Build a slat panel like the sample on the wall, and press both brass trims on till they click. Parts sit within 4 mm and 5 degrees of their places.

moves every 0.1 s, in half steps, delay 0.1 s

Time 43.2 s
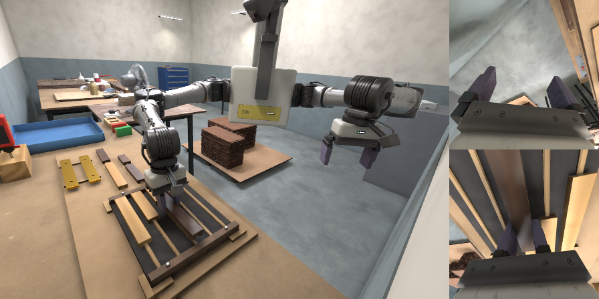C524 R465593363503600497424500435029e431540440 L582558369500600500401500511094e646524418

R501510498
R501522498499500497500
R499522502
R496516505500500500500
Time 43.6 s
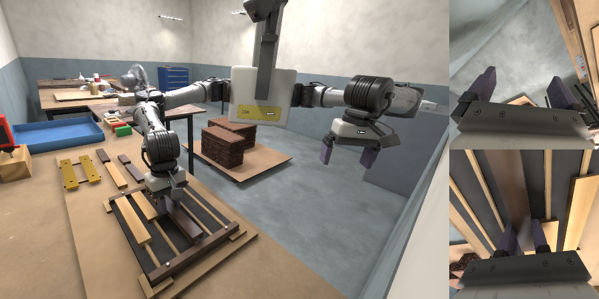C524 R465596363504600496424501435029e432542440 L582558369500600500401500511094e646524418

R497512503503500503500
R498514499505500504500
R501512498505500504500
R500510500505500504500
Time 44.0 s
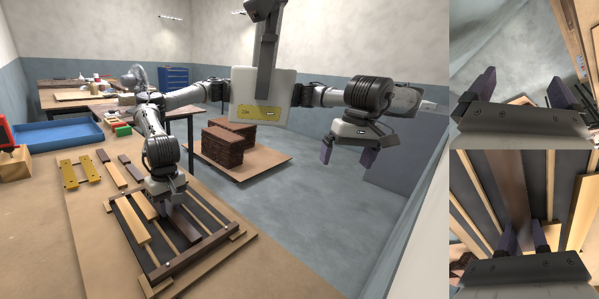C524 R464599363501600500424500435029e433543439 L582558368500600500401500511094e646524418

R500508500
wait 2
R500502500500500500510
R500500500500500500507
hold
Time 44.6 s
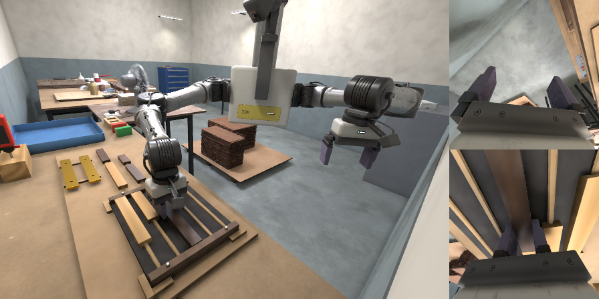C524 R464600363500600501424500435029e434543438 L582558369500600500401500511094e646524418

hold
R500498500
R500488500
R498472504
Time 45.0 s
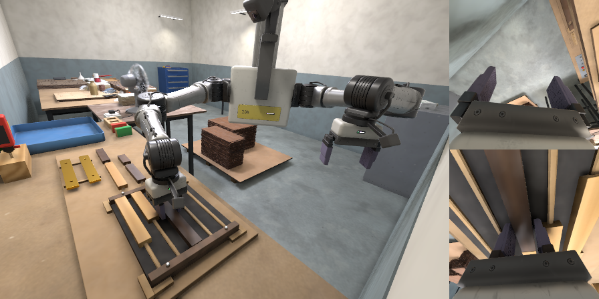C524 R464599363500600501424500435036e434543438 L582558369500600500401500511094e646524418

R492454523
R484446548500500500510
R474458574e432470557
R468476593
